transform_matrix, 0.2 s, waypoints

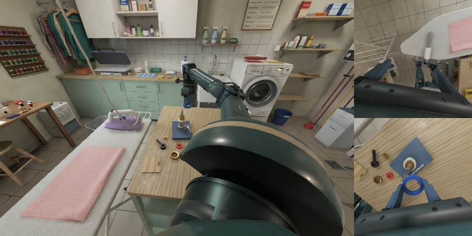R 374 -686 226, 0 0 -100, 9 -100 0, 51. L 436 322 427, 0 0 -100, 0 -100 0, 110. Base. Head -58 33. Camera 76 -76 565, 44 -71 -55, -85 -53 0
right matrix: 0.996 0.088 0.000 0.374 0.088 -0.996 0.004 -0.686 0.001 -0.004 -1.000 0.226; gripper: 0.051
left matrix: 1.000 0.001 0.000 0.436 0.001 -1.000 0.001 0.322 0.000 -0.001 -1.000 0.427; gripper: 0.110
base: 0.000 0.000 0.000
head: -1.017 0.580

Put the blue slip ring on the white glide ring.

right matrix: 0.985 0.174 0.000 0.402 0.174 -0.985 0.004 -0.678 0.001 -0.004 -1.000 0.230; gripper: 0.043
left matrix: 1.000 0.001 0.000 0.436 0.001 -1.000 0.000 0.322 0.000 0.000 -1.000 0.427
